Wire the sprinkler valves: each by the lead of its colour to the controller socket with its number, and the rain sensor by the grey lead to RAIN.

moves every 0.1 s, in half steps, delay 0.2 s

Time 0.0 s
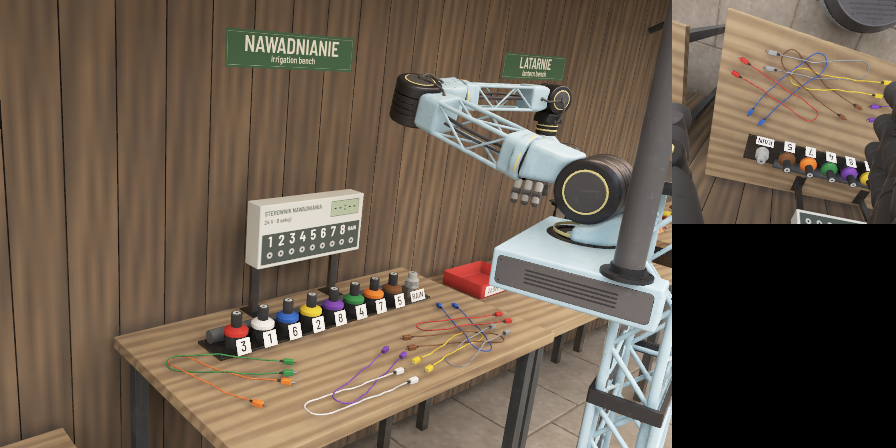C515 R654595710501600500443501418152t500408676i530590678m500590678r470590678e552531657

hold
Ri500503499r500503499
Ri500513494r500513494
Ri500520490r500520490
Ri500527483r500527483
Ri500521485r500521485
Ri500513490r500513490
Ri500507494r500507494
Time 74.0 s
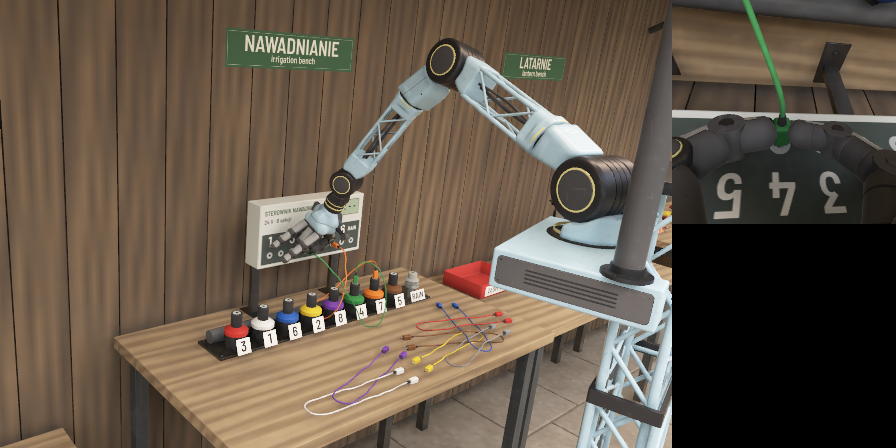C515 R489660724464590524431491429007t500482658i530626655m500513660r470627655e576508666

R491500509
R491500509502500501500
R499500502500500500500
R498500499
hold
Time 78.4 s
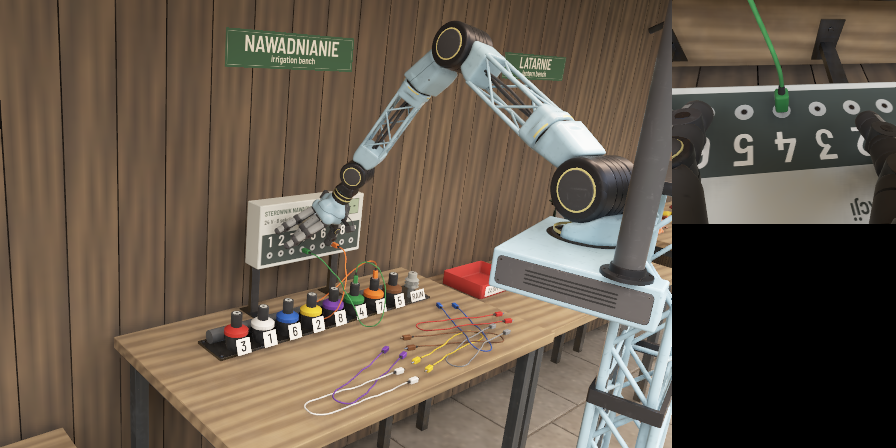C515 R491649722458586529427487433112t500434684i530625657m500570683r470625657e578497661

Rt500518500m500481501
Rt500512499m500481500
R500500500t500511498m500481499
Rt500512497m500481498
Rt500512496m500485497
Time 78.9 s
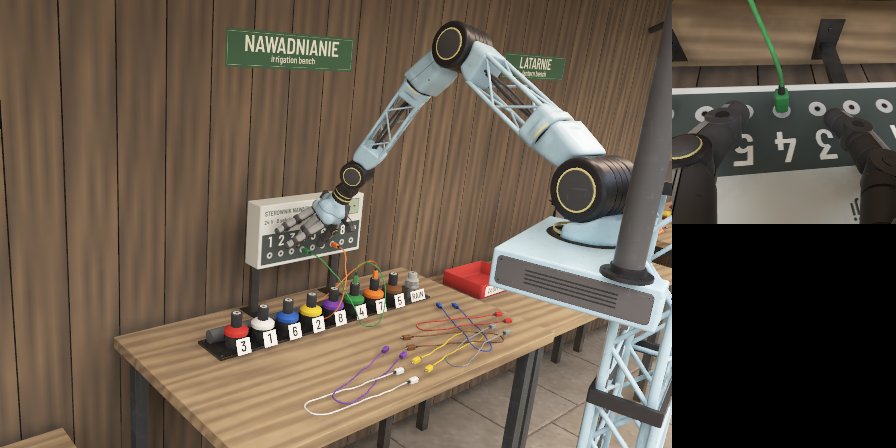C515 R491649722458586529427487433058t500459685i530625657m500540685r470625657e578497661

Rt500512495m500489497
Rt500512495m500493497
R500500500499500502500t500511494m500494497
R498502499m500495497
R500504500m500496498
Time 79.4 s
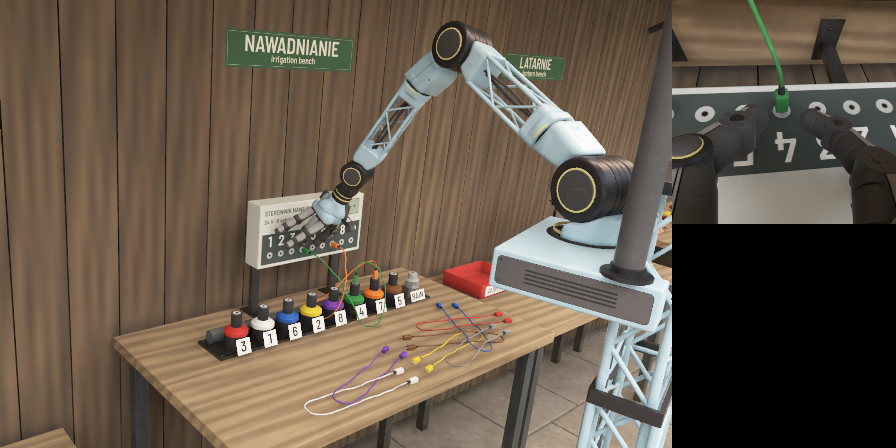C515 R491649722457586529427487433022t500477678i530625657m500522680r470625657e578497661

R498506499
R497508501
R497512501
R496514503
R496516503
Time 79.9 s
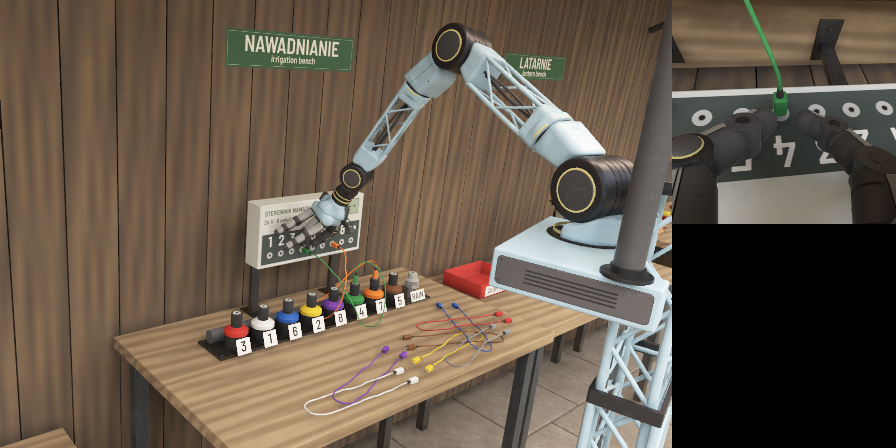C515 R491651722457586529427486433014t500482676i530625657m500519678r470625657e578499662

R496518503
R496518503
R495518502
R495516502
R496514503
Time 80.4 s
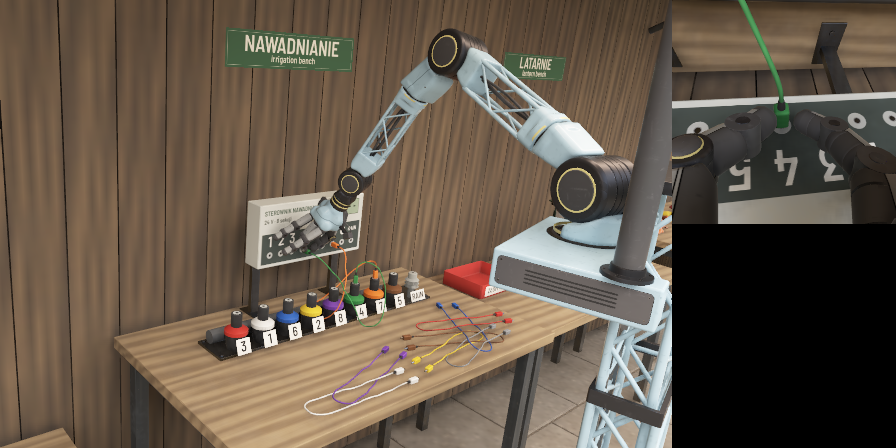C515 R490655723457586529427486433014t500481676i530625657m500519678r470625657e576503663

R498512504t500500501
R499510502t500500501
hold
hold
hold
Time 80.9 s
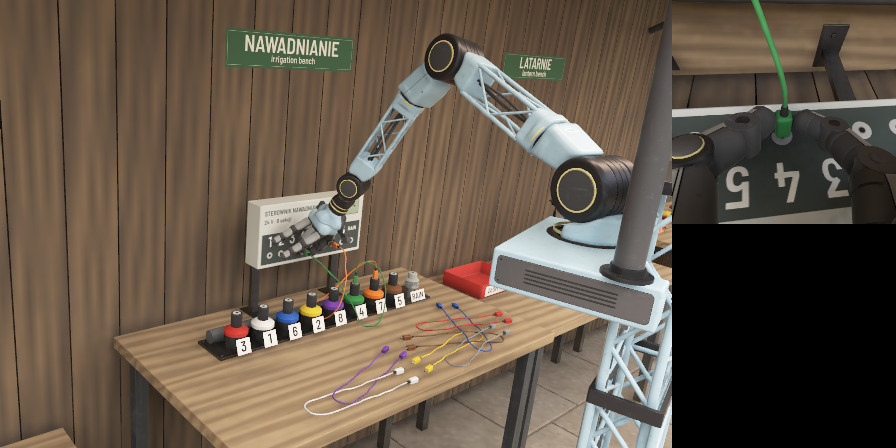C515 R489658723457586529427486433014t500481677i530625657m500519678r470625657e574505663

R500500500t500502499i500499500m500496499r500499500
Rm500494499
Ri500501499m500495500
Rt500506498i500503497m500493498
Rt500517493i500501499m500477489r500501499
Rt500527486i500497503m500463478r500498501
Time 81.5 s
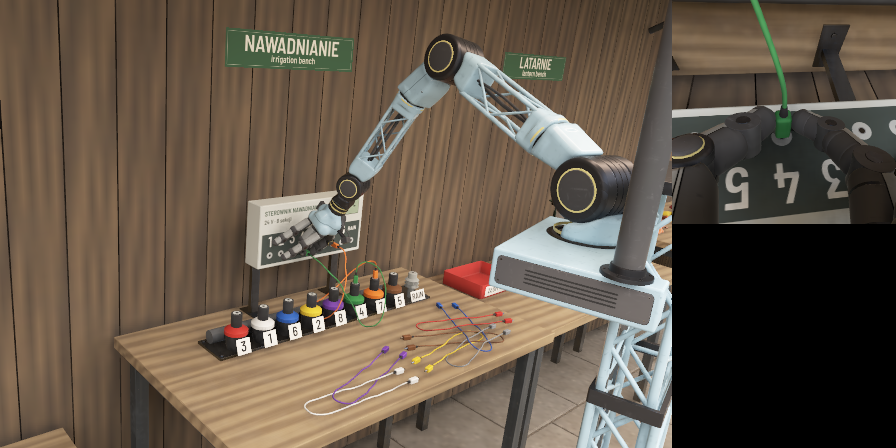C515 R489658723457586529427486433011t500481676i530621660m500515678r470619662e574505663

Rt500529484i500494505m500459474r500495504
Rt500529485i500493505r500495504
Ri500493505m500459475r500496503
Ri500495504r500496503
Ri500494504r500495503
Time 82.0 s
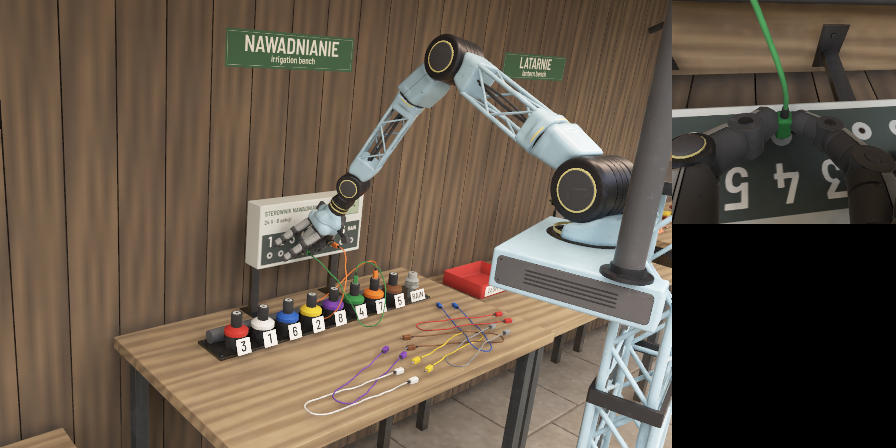C515 R489658723457585529428486432007t500484675i530612668m500514677r470613667e574505663

hold
hold
R497498501i500497501r500493504
R496498503i500497501r500492505
R492498507i500497502r500492505
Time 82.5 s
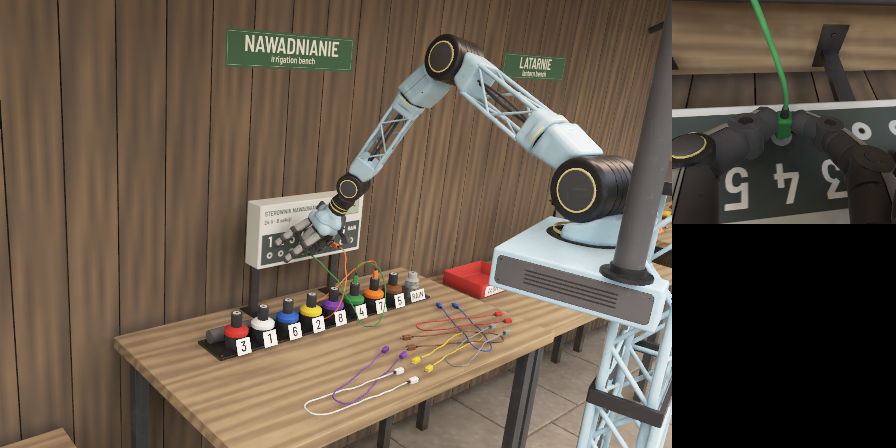C515 R489658723457585529428486432007t500484675i530605672m500514677r470611668e575505664

R490498510i500494503r500492505
R486498513
R484498517i500498501
R483498518i500498501
R482498517
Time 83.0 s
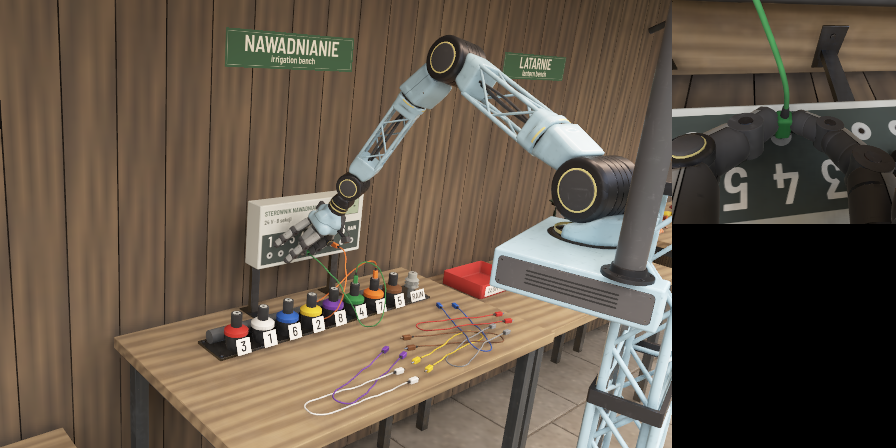C515 R489658724457586528428486432007t500484675i530598675m500514677r470610668e576506665

hold
hold
R481498519
R480498521
R477496522
R476498524
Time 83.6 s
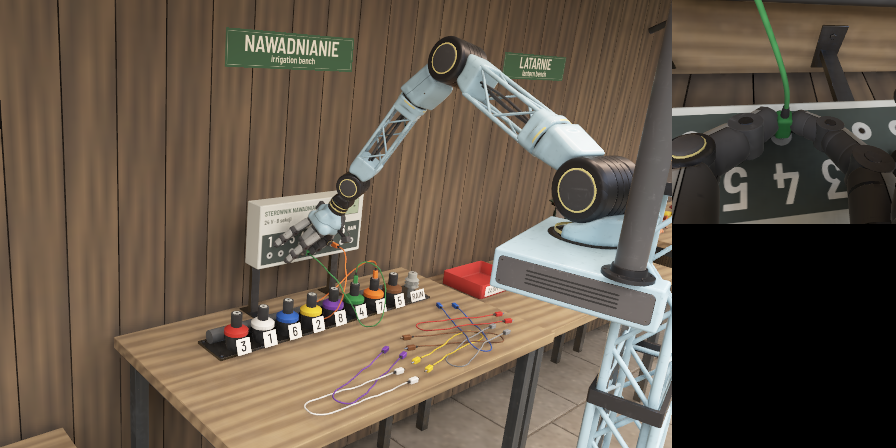C515 R489658724456586527429486431007t500484675i530597676m500514677r470610668e577507666

hold
R477498522
hold
hold
R488498510
R497500501
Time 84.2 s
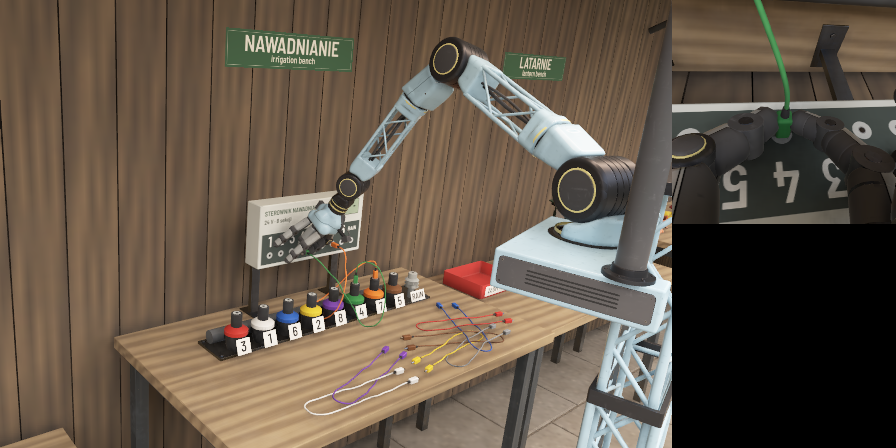C515 R488658724456586527430486430007t500484675i530597676m500514677r470610668e577507667

R499500502
hold
hold
R500500500500500500500
hold
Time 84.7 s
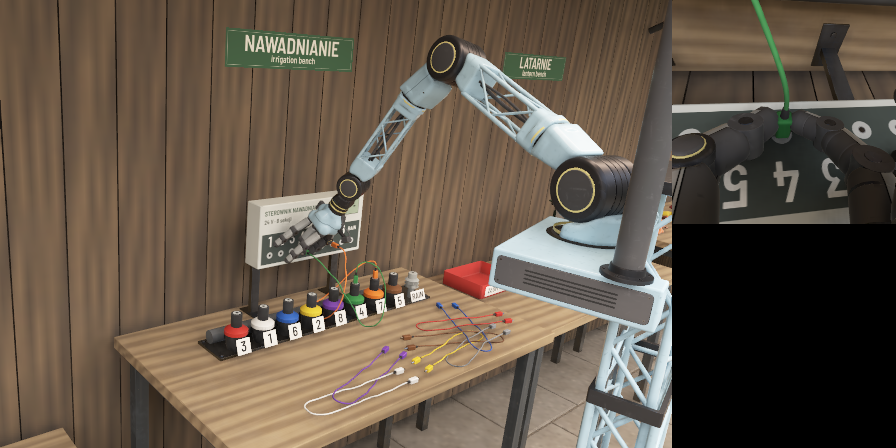C515 R489658724456585528430487430007t500484675i530597676m500514677r470610669e576506665

hold
Ri500499500r500494503
Rt500526487m500462478r500495503
R500500500t500512495m500482492r500498501
Rt500499500i500501500m500499500r500501500
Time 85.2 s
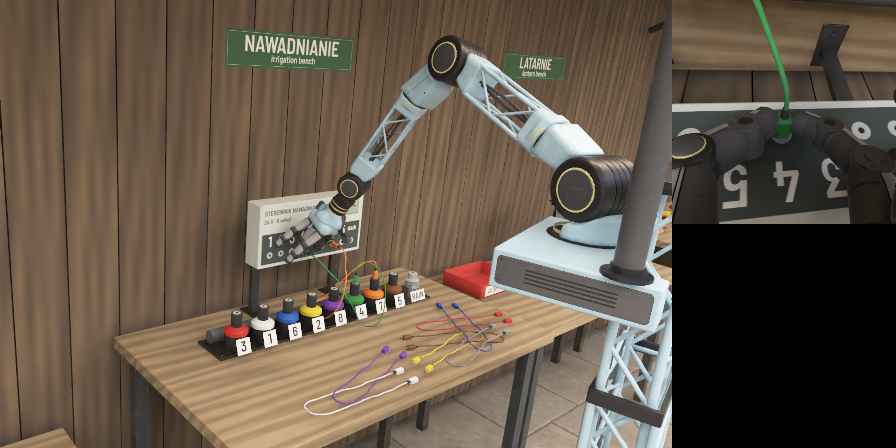C515 R489658724455585528431487429007t500484675i530596676m500514677r470607670e577506666

R499500502m500501500r500500501
hold
R500496500t500500499r500501499
R500488500t500498500m500500499r500500499
R504478497m500501499
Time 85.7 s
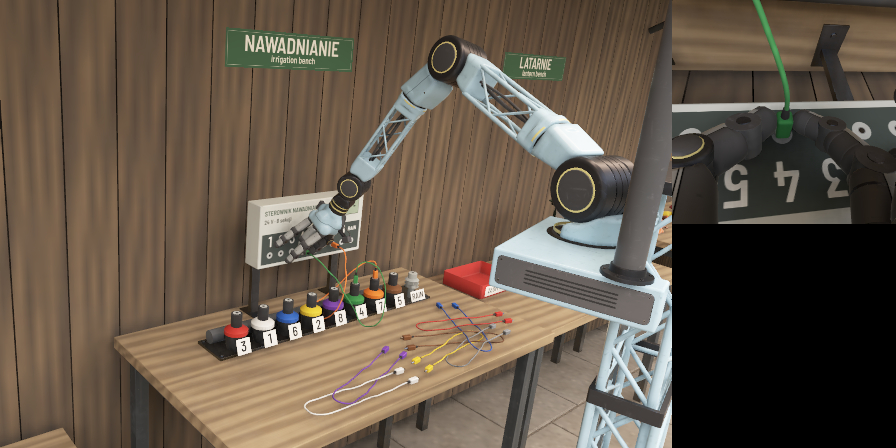C515 R489658724456585528430487430011t500482675i530597676m500517678r470608671e577506665

R507466495t500498500
R510460494m500501500
R509460496i500504498r500506496
R506472497i500515491m500501501r500513491
Ri500520487r500515490
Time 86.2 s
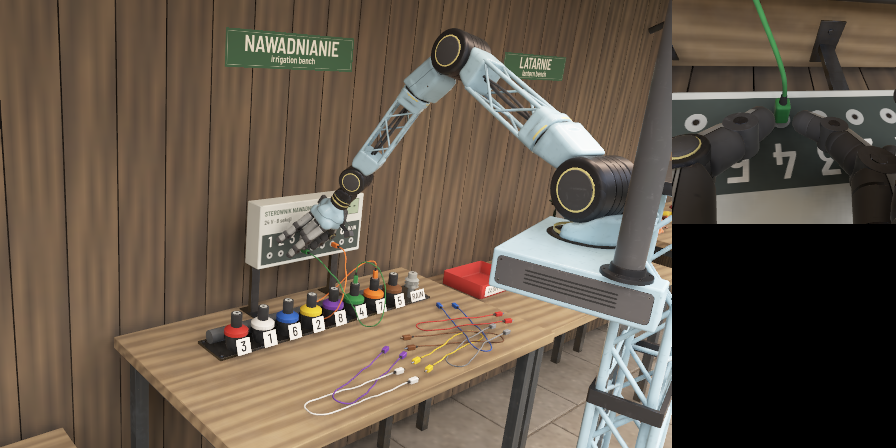C515 R490651723456585528430487430015t500480675i530597676m500518677r470602674e580499663

Rt500499501i500519487m500501501
R500502500i500513490m500501500r500515488
Ri500508494r500510491
Rt500498500m500502500r500503497
Rt500486504i500502498m500514504r500501499
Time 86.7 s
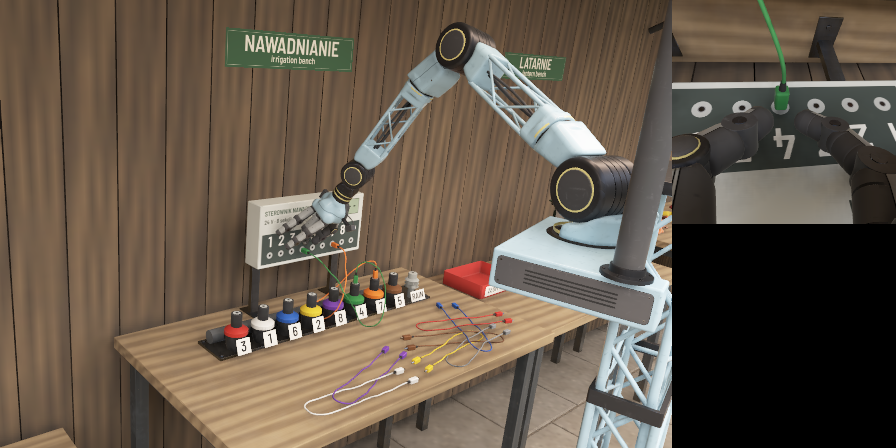C515 R491649723456585528430487430017t500478676i530621660m500519678r470619662e581498663

Rt500462507i500501499m500538506r500505496
Rt500445503m500557502r500509492
Rt500442495i500501499m500553496
Rt500461493m500535493r500504496
Rr500504496
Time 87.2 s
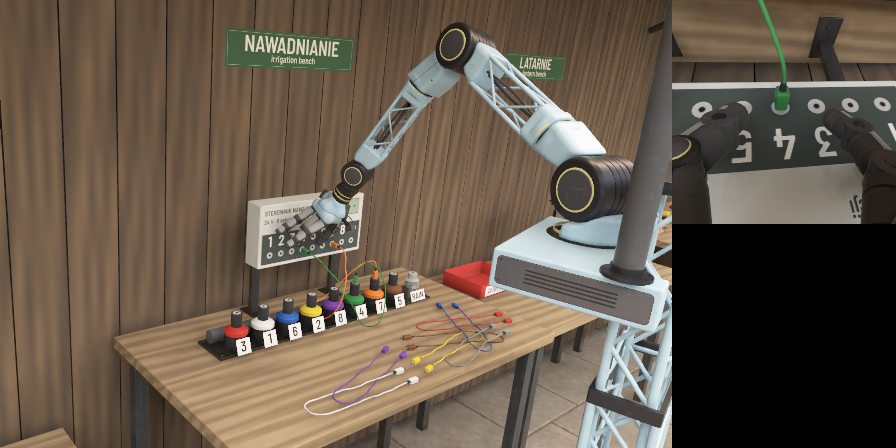C515 R491649723456585528430486430086t500447683i530624657m500556685r470621661e581498663

Rt500492497m500506498
Rr500503497
Rt500500497i500502498m500500499r500506494
Rt500504500m500489503
Rt500527509m500481506
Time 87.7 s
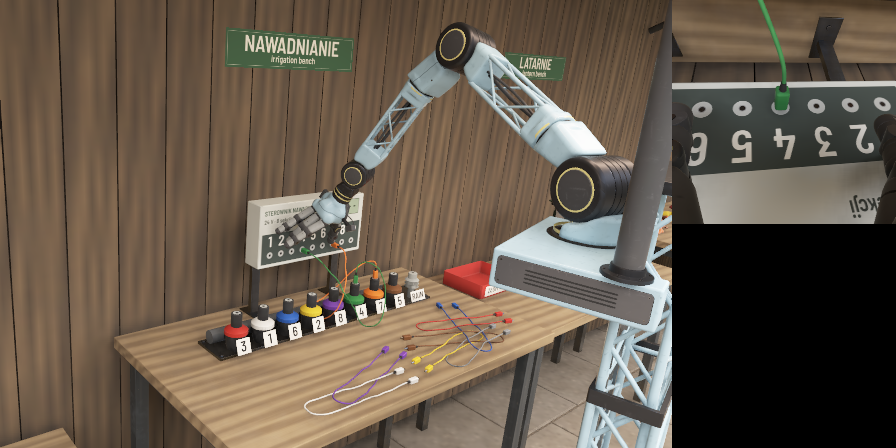C515 R491649723456585528430487430152t500409676i530625657m500591678r470621660e581498663

Rt500529508m500481505
Rt500526506m500481504r500505495
Rm500481503
Rt500511501m500481502
Rt500510500m500481501
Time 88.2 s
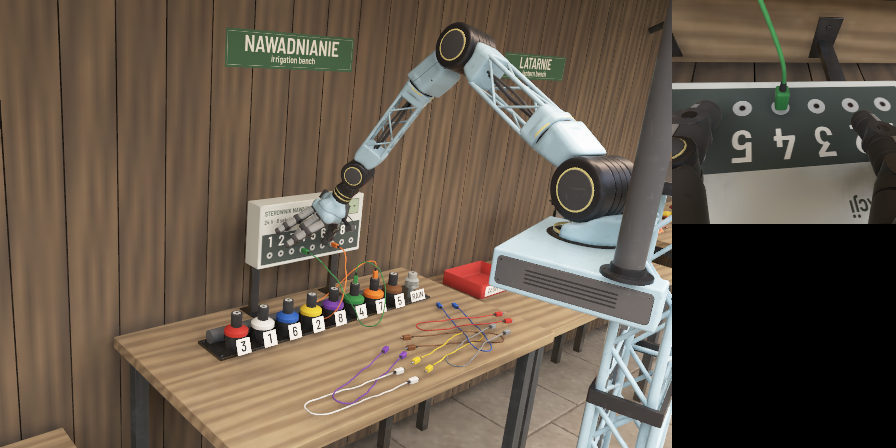C515 R491649723456585528430487430105t500437684i530626655m500566684r470623658e581498663

Rt500510499m500481500
Rt500510499m500481499
Rt500511498m500483498
Rt500512497m500487498
Rt500511496m500491497
